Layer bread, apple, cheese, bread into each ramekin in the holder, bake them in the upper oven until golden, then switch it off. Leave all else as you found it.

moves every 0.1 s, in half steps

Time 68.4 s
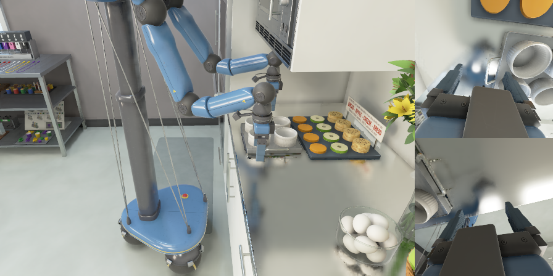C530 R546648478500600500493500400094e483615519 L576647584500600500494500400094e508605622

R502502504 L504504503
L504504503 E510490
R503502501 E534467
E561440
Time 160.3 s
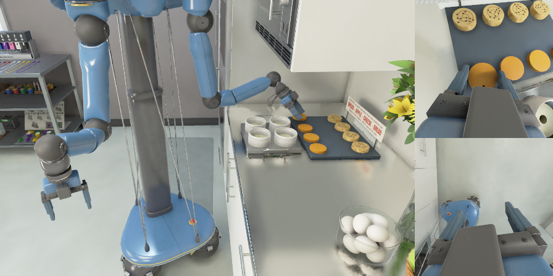C530 R393662417500600500412500453094e393631496 L616659580563573475463500407066e501636582

L453454458500472500500
L445454452500470500500
L436458447497466500500
L427464446497464500500
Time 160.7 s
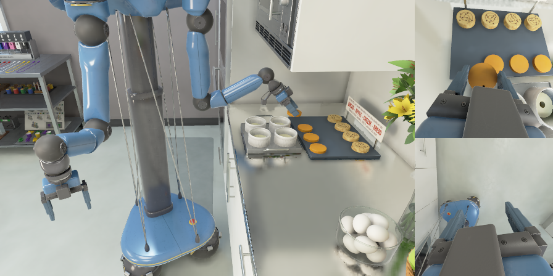C530 R393662417500600500411500453094e393631496 L604648569567573490486500401066e489637579

L421472448500464500500
L415478450500466500500
L409486458498466501500
L407496468498464501500
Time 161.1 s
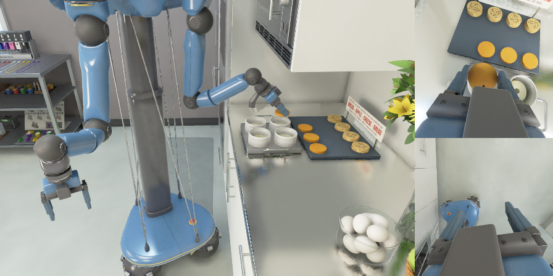C530 R393662417500600500412500453094e393631496 L588643559568573507509500400066e478636584

L404508481500466500500
L406518492500468500500
L412528503498470501500
L422534509498474501500
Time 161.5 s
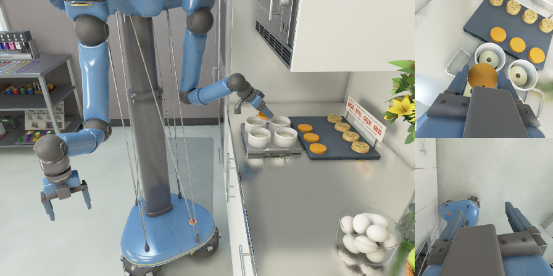C530 R393662417500600500412500453094e393631496 L565645555564573525537500407066e473634595

L445536512500478503500
L468534508500480503500
L487522506501488502500
L495510504
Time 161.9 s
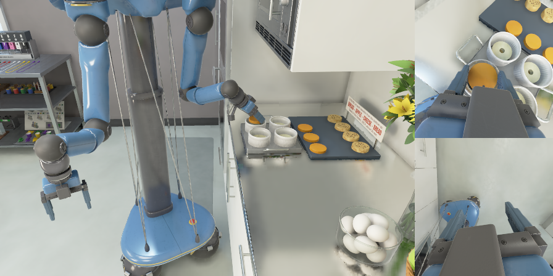C530 R393662417500600500412500453094e393630496 L557650556560573533549500413066e473633599

hold
hold
hold
hold
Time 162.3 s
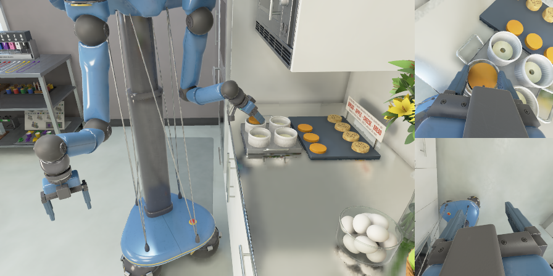C530 R393662417500600500412500453094e393630496 L557650556560573534549500413066e473633599

L500504503
hold
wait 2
L500502503500500500512
hold
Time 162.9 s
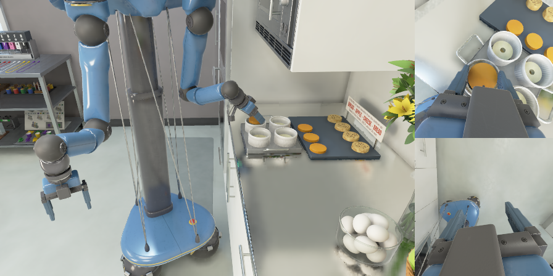C530 R393662417500600500412500453094e393630496 L557651556559573534549500413066e473633599

hold
hold
hold
L498502504
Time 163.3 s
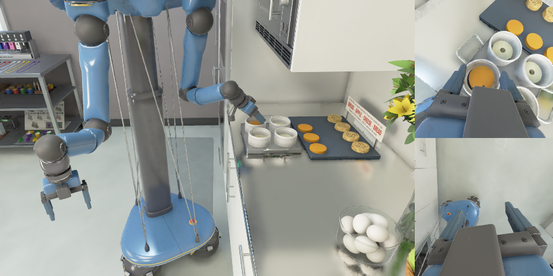C530 R393662417500600500412500453094e393630496 L557651556559573534549500413078e473633599

L501492504498502501500
L508472504497508505500
L527466504495514509500
L552474507495516509500
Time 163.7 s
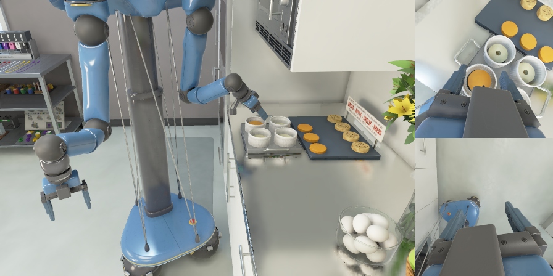C530 R393662417500600500412500453094e393630496 L561645556558577527543500410078e473634596

L574490509495518509500
L593506509495522512500
L604518510496522514500
L610524511496522514500
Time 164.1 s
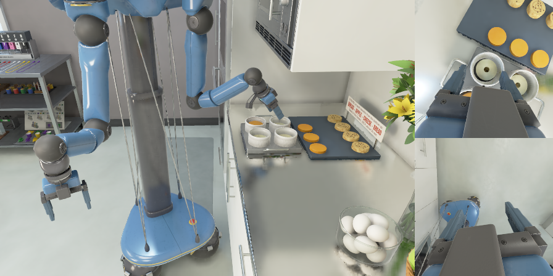C530 R393662417500600500412500453094e393631496 L579646557555582517530500405078e483636582

L609530509496524514500
L606536509497524515500
L602538507497522515500
L597538508497520513500
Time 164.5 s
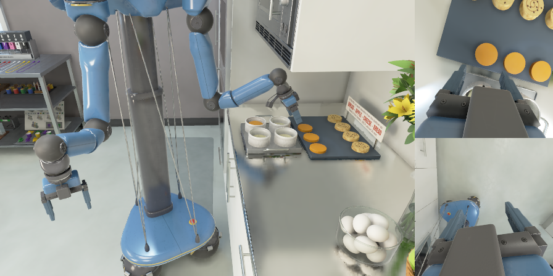C530 R393662417500600500412500453094e393631496 L605653559546589505511500401078e503635576

L583534507499518511500
L565528504499516508500
L540518501499510506500
L514510501500504503500
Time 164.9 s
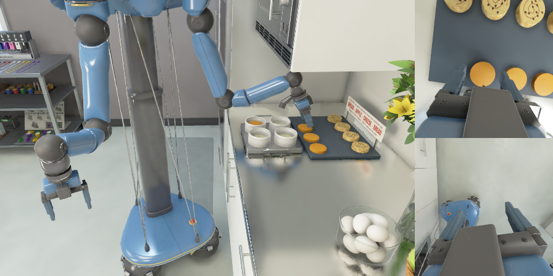C530 R393662417500600500412500453094e393630496 L618658560541591501501500400078e517632575

hold
hold
hold
hold
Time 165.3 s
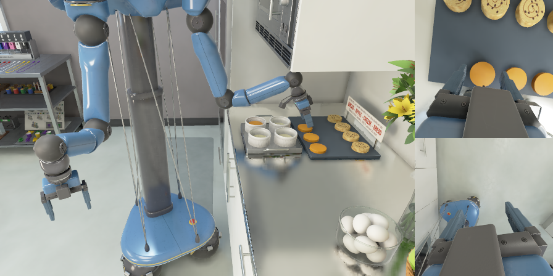C530 R393662417500600500412500453094e393631496 L618658560541591500501500400078e518632575

L498518501
L498534501
L498536501
L498528501
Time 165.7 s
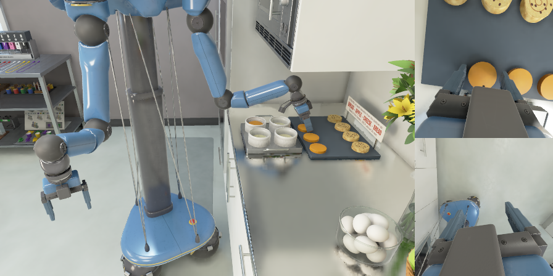C530 R393662417500600500412500453094e393631496 L618664560541591501501500400078e516632575

L498516504
hold
hold
L498502501500500500486
hold
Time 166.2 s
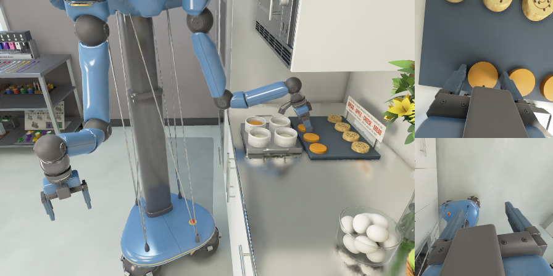C530 R393662417500600500412500453094e393631496 L618666560541591501501500400078e516633575

hold
hold
hold
hold
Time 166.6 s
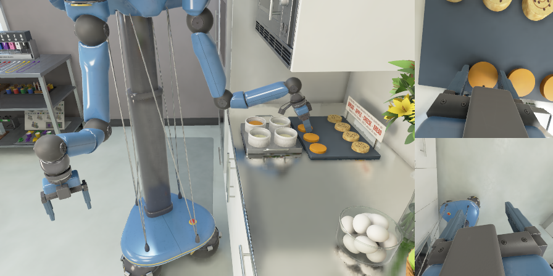C530 R393662417500600500412500453094e393631496 L618666560541591501501500400066e516633575

L500498503
L497482500500500500497
L493464495
L484454480
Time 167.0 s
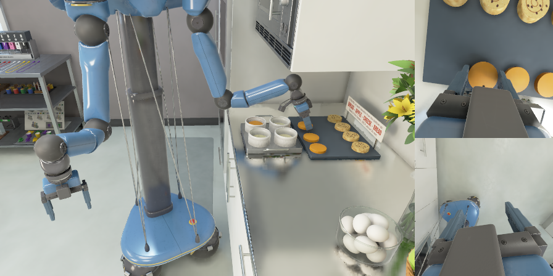C530 R393662417500600500412500453094e393630496 L617661558541591501501500400066e516632575

L471454464
L458458452
L450462442
L442468439
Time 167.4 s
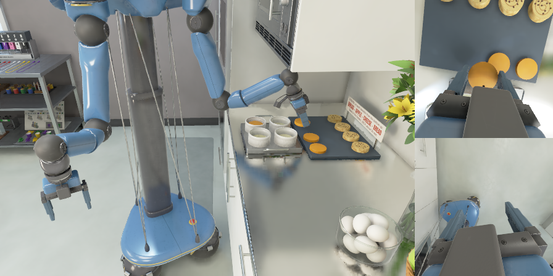C530 R393662417500600500411500453094e393631496 L608651547541591501501500400066e514633572

L436476438
L435484440
L435490442
L439500451
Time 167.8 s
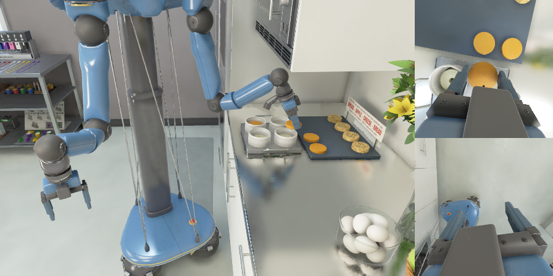C530 R393662417500600500412500453094e393631496 L594648533541591501501500400066e508634570

L449508459
L462518472
L476524483
L489518496
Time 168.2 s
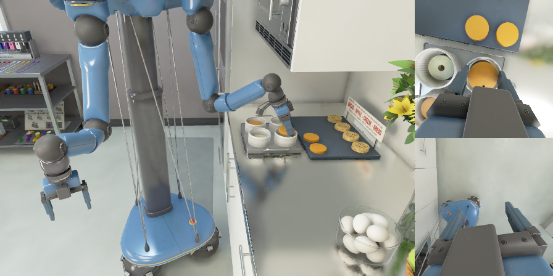C530 R393662417500600500412500453094e393631496 L586651527541591501502500400066e503635570

L498506501
L500502503
hold
L500502503498500501512
L500500503
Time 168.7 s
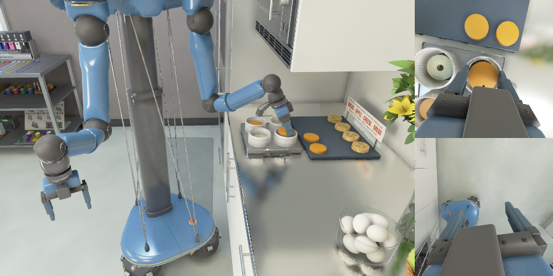C530 R393662417500600500412500453094e393631496 L586652527541591500501500400066e502635570

L500500503500500500500
hold
hold
hold
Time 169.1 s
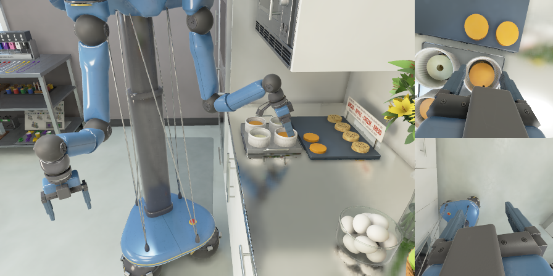C530 R393662417500600500412500453094e393630496 L586652527541591500501500400078e502635570

L498500504
L501492504
L508486504
L531490506
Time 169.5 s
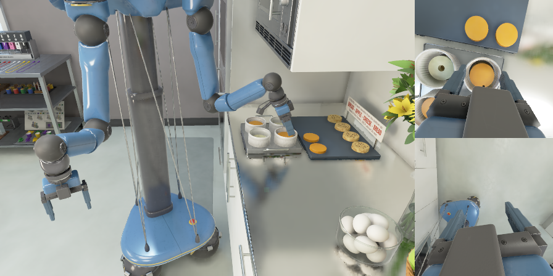C530 R393662417500600500412500453094e393631496 L587650527541591500501500400078e504635569

L554502510
L575514516
L586524526
L586530533
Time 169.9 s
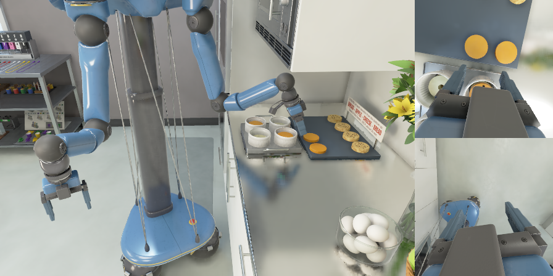C530 R393662417500600500412500453094e393631496 L603652530540591501501500400078e513633567

L579532533
L565528532
L547522526
L524512517
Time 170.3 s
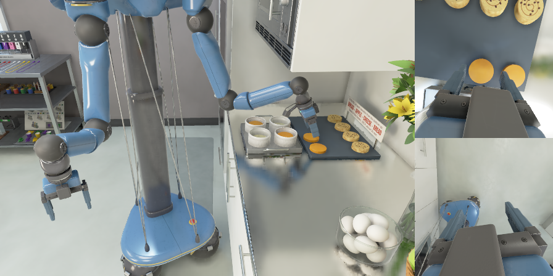C530 R393662417500600500412500453094e393631496 L617658536540592500501500400078e521630567

hold
hold
hold
hold
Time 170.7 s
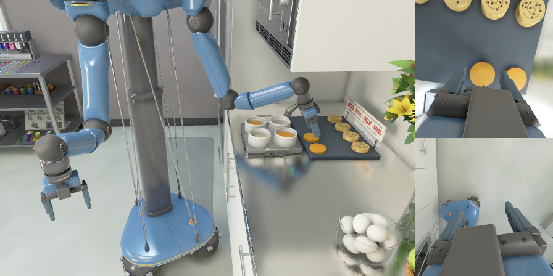C530 R393662417500600500412500453094e393631496 L618658537541591500501500400078e522630567

hold
hold
L498500501
hold
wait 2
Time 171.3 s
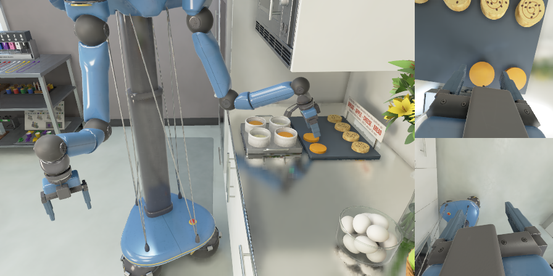C530 R393662417500600500412500453094e393631496 L618658537541591501501500400078e522630567

L498516504
L498532504
L497536503
L497530503
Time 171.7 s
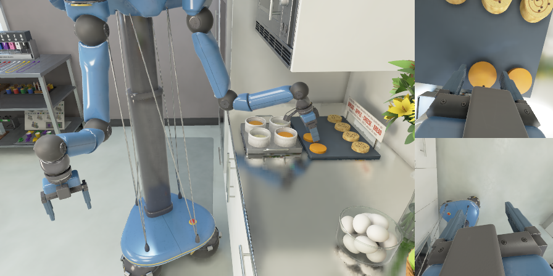C530 R393662417500600500412500453094e393631496 L618664537541591501501500400078e520630567

L500518503
L500506503
hold
L497500503500500500486
hold
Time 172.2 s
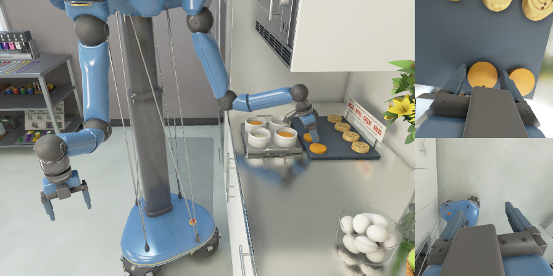C530 R393662417500600500412500453094e393631496 L618666537541591501501500400078e520631568

L500500503
hold
hold
hold
L498498504
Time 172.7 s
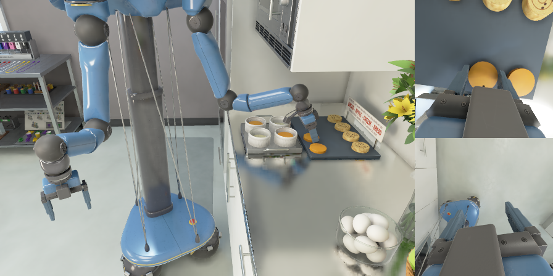C530 R393662417500600500412500453094e393631496 L618665537541591501501500400066e520631568

L495482504500500500497
L489464509
L474450519
L456446528
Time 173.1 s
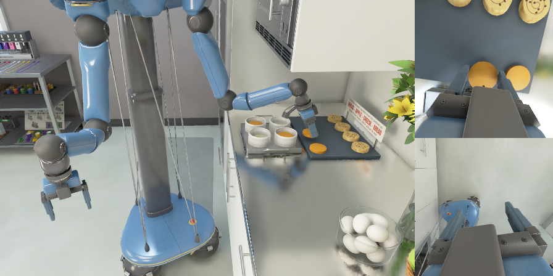C530 R393662417500600500412500453094e393631496 L616658538541591501501500400066e519631568

L442448537
L432454543
L423468548
L420484550
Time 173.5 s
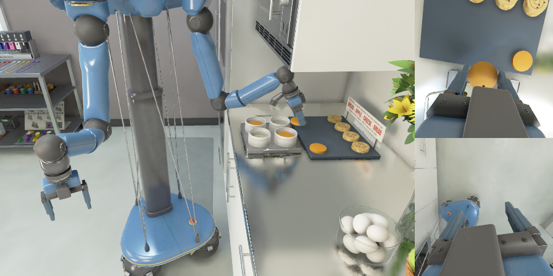C530 R393662417500600500412500453094e393631496 L601648547541591501501500400066e510634572

L423498548
L431510541
L450520531
L471526518
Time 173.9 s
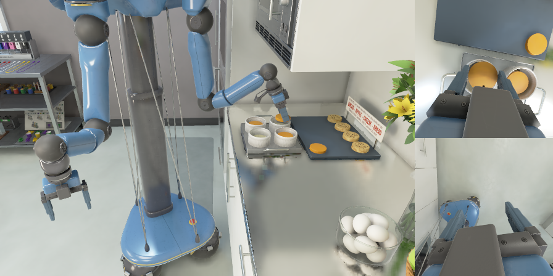C530 R393662417500600500412500453094e393631496 L587649555541591501501500400066e496636577

L488520510
hold
hold
hold
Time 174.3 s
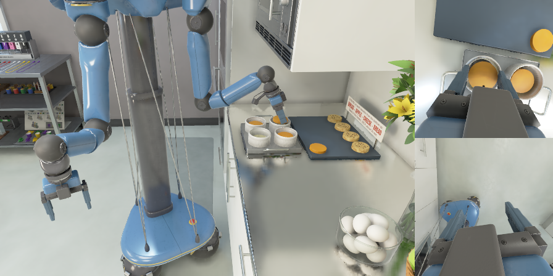C530 R393662417500600500412500453094e393630496 L586651555541591501501500400066e493637578

L500500503499500498512
hold
L498502504
hold
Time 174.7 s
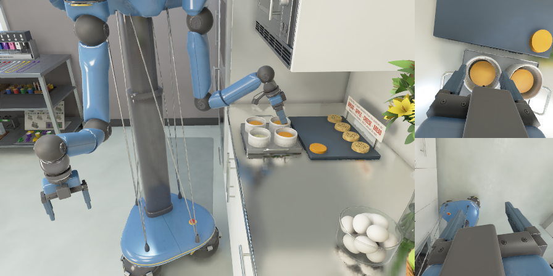C530 R393662417500600500412500453094e393630496 L586651555541591500501500400078e492637578

L500500503
L501492502500494500500
L506486498500488497500
L517486483501486494500
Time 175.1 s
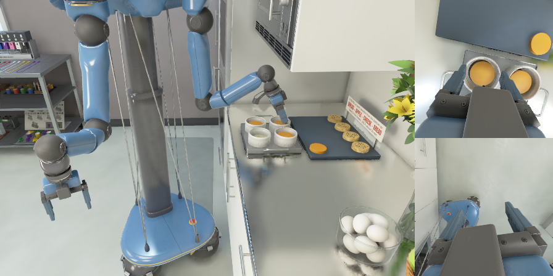C530 R393662417500600500412500453094e393630496 L586650555542591502506500400078e494637578

L531490465501482494500
L542498447499480493500
L550502438501480492500
L555508432501478492500
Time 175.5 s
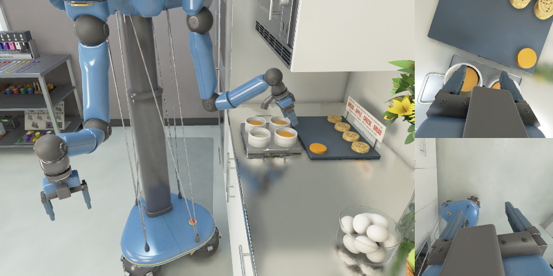C530 R393662417500600500412500453094e393631496 L595648544546588509520500402078e503635572

L560514428501476492500
L558520426504478492500
L558522426504480492500
L555524432502480493500
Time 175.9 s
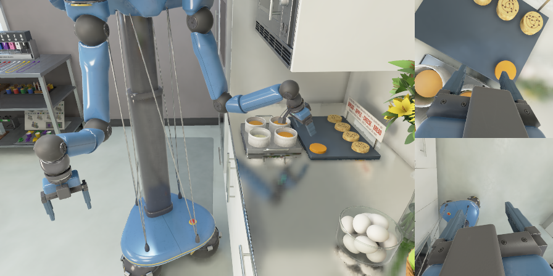C530 R393662417500600500412500453094e393631496 L608652527548585520537501407078e516631561

L549526439501482494500
L538524451501484494500
L528520464501488494500
L514510483500494497500
